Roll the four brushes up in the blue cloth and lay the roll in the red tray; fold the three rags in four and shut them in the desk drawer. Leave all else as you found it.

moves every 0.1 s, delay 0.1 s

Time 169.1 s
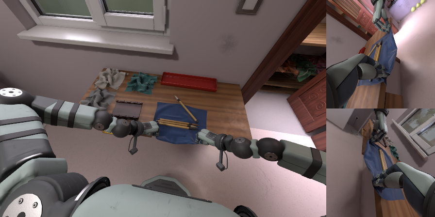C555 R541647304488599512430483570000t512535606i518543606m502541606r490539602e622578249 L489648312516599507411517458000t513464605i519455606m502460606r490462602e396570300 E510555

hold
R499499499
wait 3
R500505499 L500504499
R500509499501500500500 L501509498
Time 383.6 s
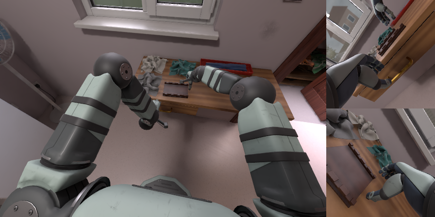C556 R538636392500600509497491600062t513502605i518576605m503577605r489577602e552560299 L492656354507592539483540410034t512484604i517438605m504438605r490437602e467553313 E510555

L513512502t500499500i500501500m499500500
L504503500502500499500i500498500
L500499499i500496501
hold
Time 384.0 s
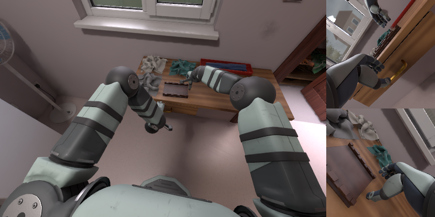C556 R538636392500600508497491600062t513502605i518576605m503577605r489577602e551560299 L496660356508589544484545412029t513481604i517440605m503439605r490438602e469564314 E510555

hold
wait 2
L499499499
hold
hold
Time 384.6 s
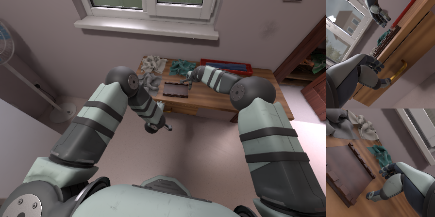C556 R538636392500600509497491600062t513502605i518576605m503577605r489577602e552560299 L496660356508589545484545412032t512483604i517438605m503438605r490438602e469564315 E510555

hold
L501507504t500497500i500503500m500503500r500503500
L502514510t501494499i500504499m500502499
L502517511500501501500t500499500i500501500m500501500r500501500
L502516510t500498500i500502500m500501500r500501500
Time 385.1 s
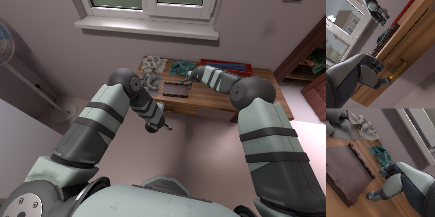C555 R538636392500600509497491600062t513502605i518576605m503577605r489577602e552560299 L496663358508589545484545412027t513480604i517441605m503440605r490440602e471566315 E510555

L502514508t501489498i500507499m501503500
L501512507t500501500i500501500m500499500
L501511506t500503501m500500501
L501510506
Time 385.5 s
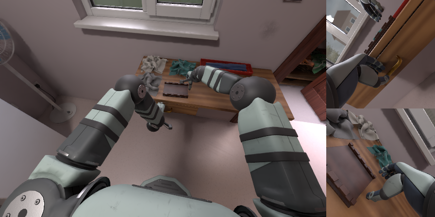C556 R538636392500600509497491600062t513502605i518576605m503577605r489577602e551560299 L497670362508589544483545412018t513474603i517445605m503441605r490441602e474571314 E510555

L501510505m500501500
L501509504i500499500
L501508503
L500507504
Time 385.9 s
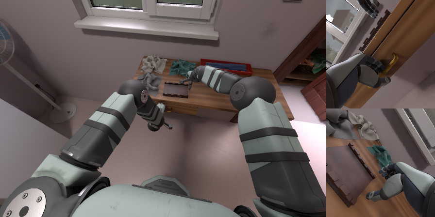C555 R538636392500600509497491600062t513502605i518576605m503577605r489577602e552560300 L497675364508589544483545412024t513480605i517442605m503444605r490441602e475576314 E510555

Lm500497501
Lm500496501
Lm500495501
Lm500494501
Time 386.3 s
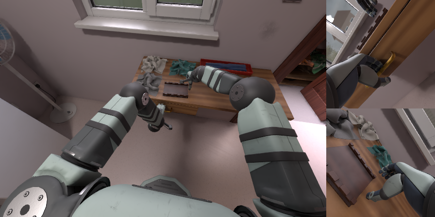C555 R538636392500600509497491600062t513502605i518576605m503577605r489577602e552560300 L498676365508589545483546413024t513480605i518441605m503444605r490441602e475578314 E510555

Lt500498500i500501500m500499501r500502500
Lt500494500i500504500m500503501r500505500
Li500504500m500504500r500505500
Lt500495500i500505500m500505500r500505500
Lt500495500i500505500m500505500r500505500
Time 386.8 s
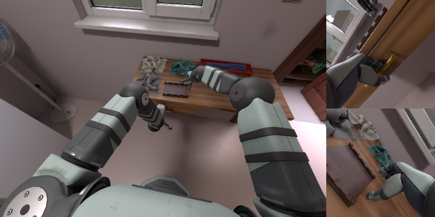C555 R538636392500600509497491600062t513502605i518576605m503577605r489577602e551560300 L497677365508589545484546413016t513475605i518444605m503448605r490445602e475578314 E510555

Lt500495500i500505500m500504500r500505500
Lt500495500i500505500m500505500r500505500
Lt500495500i500505500m500505500r500506500
Lt500495500i500505500m500504500r500506500
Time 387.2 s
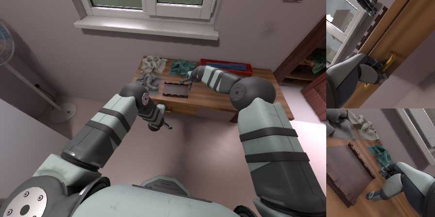C556 R538636392500600509497491600062t513502605i518576605m503577605r489577602e552560299 L497677365508589545483545412003t513469605i518451605m503455605r490452602e475578313 E510555

Lt500495500i500505500r500505500
Lt500498499m500501500r500504500
Lt501489496i500505498m500502499r500505500
Lt503476488i499511494m501506497
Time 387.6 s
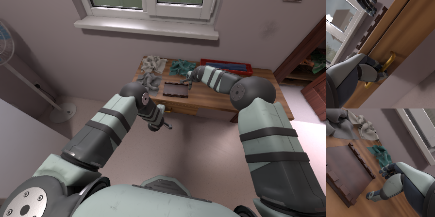C556 R538636392500600509497491600062t513502605i518576605m503577605r489577602e552560299 L497677365508589544483545412000t513466605i518456606m503458605r490458603e475578313 E510555

Lt505466478i499517489m501509494
Lt504473485i499513493m500506496
Lt503483491i500509496m500503498
L500497499t502492496i501504498m500501500
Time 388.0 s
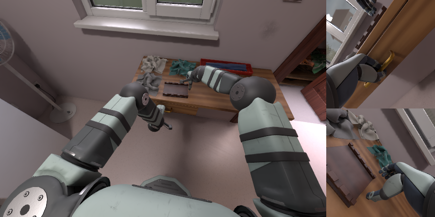C556 R538636392500600509497491600062t513502605i518576605m503577605r489577602e552560299 L497677365508589544483545412000t512461603i517457604m503461603r490461603e475578313 E510555

L499497497t500501499i501499500m500498501
L499497494t500502500i500498501m500498501
L498498491t501488494i499507497m500502499r500502499
L498499488t504474485i498516492m501507496r501501498
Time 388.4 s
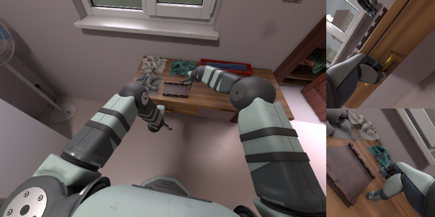C556 R538636392500600509497491600062t513502605i518576605m503577605r489577602e551560299 L497676364508589545483545412000t513463602i519454605m503459604r489459604e475578313 E510555

L497500485t505469480i498520489m501509495r502507496
L496499481i498521489r502509496
L496499478r501508496
L496499476m499509495
